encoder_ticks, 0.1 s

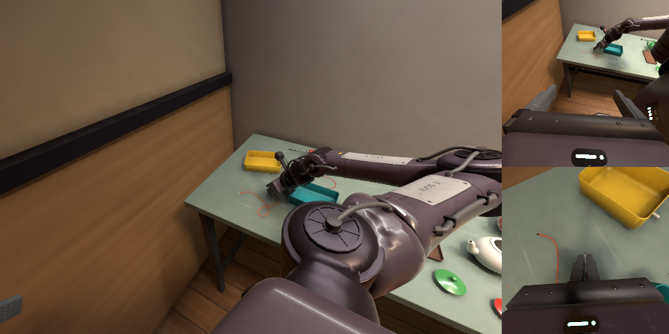R joints 86 133 -110 113 -31 -7 -91, 282 -624 16, 54 -24 -81, -41 -91 0, 6. L joints 78 47 -39 142 -68 16 -67, 302 -33 318, 7 -81 -58, -99 -11 3, 110. Torso joints 697. Camera 91 -78 571, 36 -70 -61, -89 -46 0
3027,3556,796,3334,1694,1969,1010,6,2936,2579,1602,3658,1279,2231,1280,110,697

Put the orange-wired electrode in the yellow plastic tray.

3037,3564,805,3345,1690,1948,1031,0,2935,2580,1603,3660,1280,2231,1280,110,698
